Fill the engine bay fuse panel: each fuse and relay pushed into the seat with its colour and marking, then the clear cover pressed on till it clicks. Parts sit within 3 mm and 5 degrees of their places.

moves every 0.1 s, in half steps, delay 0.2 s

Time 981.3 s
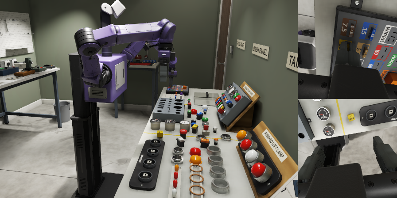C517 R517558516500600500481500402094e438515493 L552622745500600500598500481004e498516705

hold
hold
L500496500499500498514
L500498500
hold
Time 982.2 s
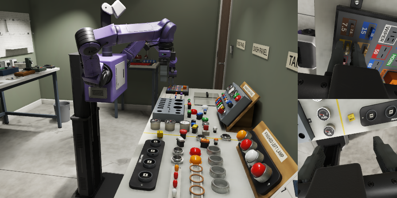C517 R517558516500600500481500402094e438515493 L552621745500600500598499482018e497516706

L491462428
L487468389
L484476366
L482484354
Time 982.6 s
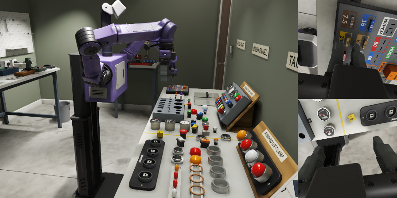C517 R518558516500600500481500402094e438515493 L551617741501600500598499482018e496512702

L480492347
L480496346e481462417
L479502344e482468419
L479506344e483476421
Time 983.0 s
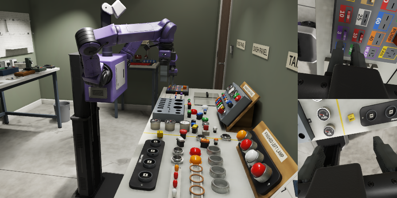C517 R517558516500600500481500402094e438515493 L549614717501600500598499481018e492502686

L480510346e487482421
L480514346e489488420
L481518349e493494422
L484534371e507504435
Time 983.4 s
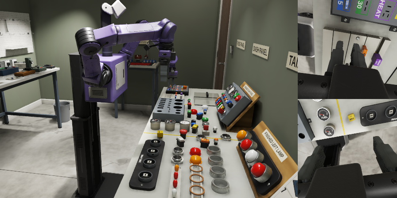C517 R517558516500600500481500402094e438515493 L546614693501600500598499482018e490498673

L487552398e523516454
L491558437
L497554468498500501500
L498536488
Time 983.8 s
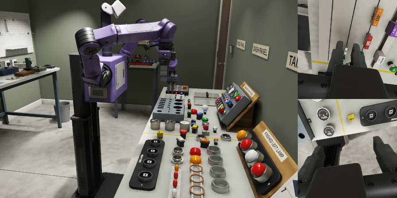C517 R517558516500600500481500402094e438515493 L543620673501600501598500482018e492500664

hold
hold
hold
hold
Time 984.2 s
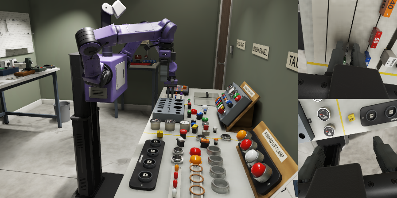C517 R518558516500600500481500402094e438515493 L543625671500600500598500482018e495502664

hold
L500502500500500500482
hold
L500500500
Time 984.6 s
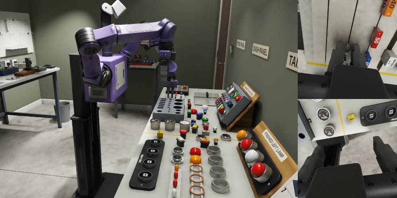C517 R518558516500600500481500402094e438515493 L543626671500600500598500482016e495502664

hold
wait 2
L500496500
L500484500
L501470502
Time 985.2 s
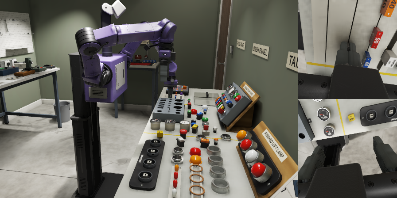C517 R518558516500600500481500402094e438515493 L543626671500600500598500482004e495502664

L502446512
L506430528
L515434562
L523450594
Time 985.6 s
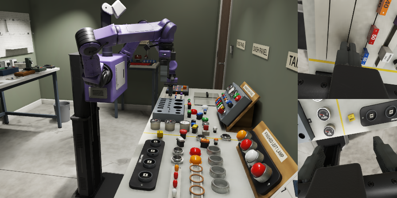C517 R518558516500600500481500402094e438515493 L543620671500600500598500482004e492500664

L530468620
L533478634
L533486639
L532490642
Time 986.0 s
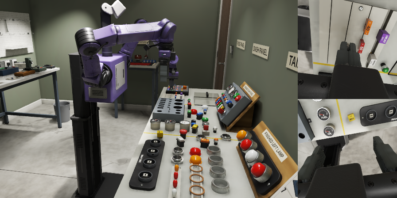C517 R517558516500600500481500402094e438515493 L547612688500600499598500481004e489498673

L531496640
L532502642
L534508641
L533514639
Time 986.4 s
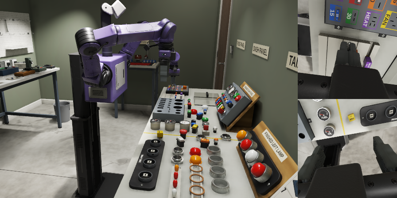C517 R517558516500600500481500402094e438515493 L552611707500600499598500481004e492501681

L530520625e528550574
L524528605e526550566
L516534569
L509536538
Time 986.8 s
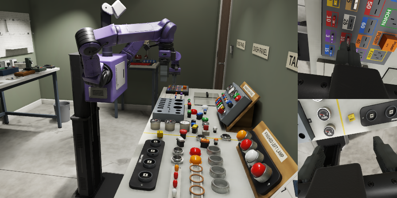C517 R518558516500600500481500402094e438515493 L557613727500600499598500482004e497508693

L503528514
hold
hold
hold
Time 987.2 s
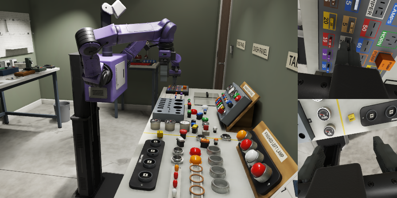C517 R518558516500600500481500402094e438515493 L558618734500600500598500482004e500513699

L500500500
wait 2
L502502499
L499506498
L499510498
L500514500
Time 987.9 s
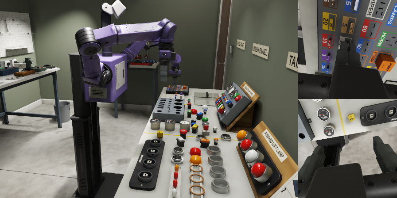C517 R518558516500600500481500402094e438515493 L558618734500600500598500482004e500514699

L500518500
L500520500
L500524500
L500530500
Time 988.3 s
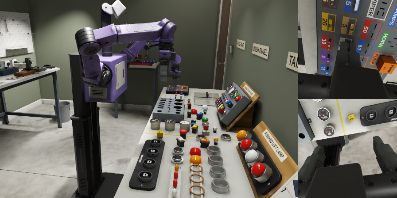C517 R517558516500600500481500402094e438515493 L558620734500600500598500482004e501515699

L500536500
L500538500
L500538500
L500534500
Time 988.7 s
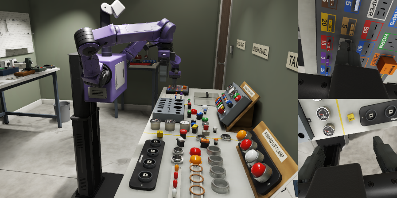C517 R517558515500600500481500402094e438515493 L558621734501600501598499481004e502515700

L500514500
L500498500
L500494500
hold
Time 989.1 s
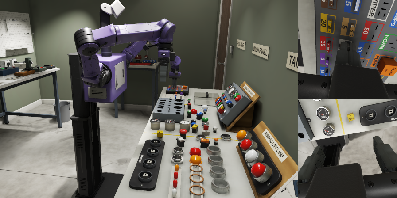C517 R517558515500600500481501402094e438515493 L558622734501600501598499481004e502516700

hold
hold
hold
L502496499500500500514
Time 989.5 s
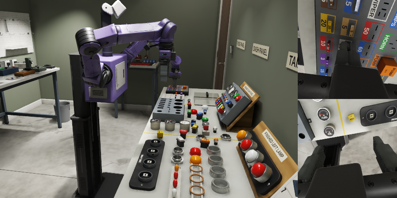C517 R518558516500600500481500402094e438515493 L558622734500600500598500482004e502515699

L502498499
hold
L498500501
L498488501
L497474495
